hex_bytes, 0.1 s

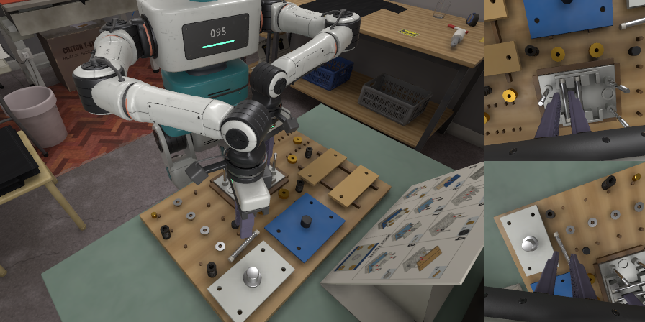R 11 516 344, 0 100 0, -27 0 96, 22. L 60 553 553, 1 100 0, -74 0 -68, 16. Base. Camera 619, 1 69 72, 100 -1 0

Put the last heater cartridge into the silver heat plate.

800800800800800800D408017FB7167E97F27C7E00800800800
